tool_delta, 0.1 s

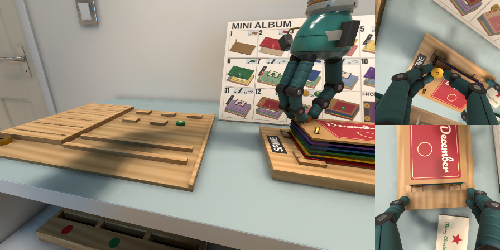R 354 123 222, -35 93 13, 26 -3 96, 114, tips 0 -66 146, 12 65 147, -12 65 146. L 209 85 292, 2 100 0, 97 -2 23, 18, tips 0 20 145, 12 -17 147, -12 -15 147. Base. Head 30 21. Camera 1019, 0 36 93, 100 0 0

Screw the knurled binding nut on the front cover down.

R498499504499499499498t500502501i500501500m500500500 L500501501500500464509t500505500i500494500m500493500 B500500500 E500500
